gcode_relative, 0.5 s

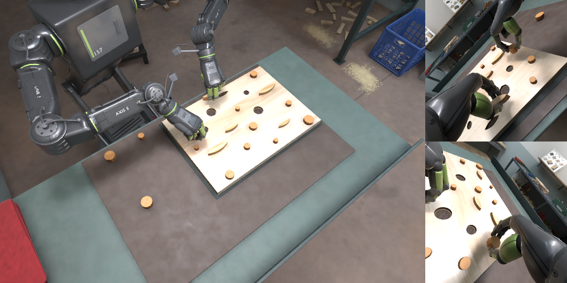R 510 -2 89, 3 1 -100, 92 38 4, 23, tips 15 28 124, 24 65 125, 6 66 125, -10 43 56, -22 42 51. L 433 170 89, 3 -2 -100, -90 43 -4, 10, tips 15 -35 124, 23 -59 125, 6 -60 125, -10 -43 56, -22 -42 51. Base. Camera 921 -352 937, -34 38 -86, 74 67 0

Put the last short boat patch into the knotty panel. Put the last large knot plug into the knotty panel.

T1 G91 G1 X-5.9 Y58.0 Z-10.7 A-0.2 B-0.1 C6.2 S7.7
T1 M100 (thumb) 0.1 -1.8 0.7
T1 M100 (little) -0.4 0.0 -1.0
T2 G91 G1 X5.2 Y61.0 Z-11.0 A0.0 B0.1 C11.7 S0.0
